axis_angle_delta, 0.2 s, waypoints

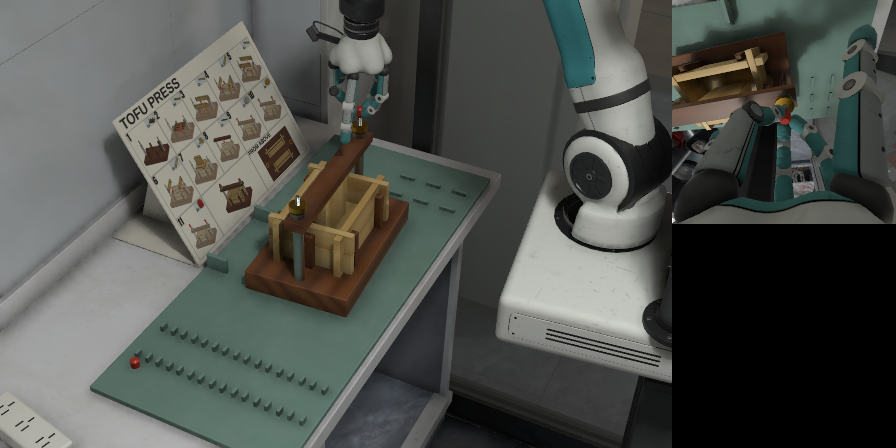R 521 -250 1008, 1 -2 -100, -92 -39 0, 9, tips 0 -11 146, 98 -32 141, 8 11 147, -7 9 146, -90 -29 145. Base. Camera 10 1234 1960, 28 -74 -61, -94 -35 0

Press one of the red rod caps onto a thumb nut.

position: 0.0 0.0 -0.6; gripper: 0.0; thumb: 0.0 2.0 -1.4; index: 0.2 0.0 -0.1; middle: -1.2 -1.8 -1.4; ring: 1.2 -1.3 -1.0; little: 0.0 0.0 0.0
base: 0.0 0.0 0.0
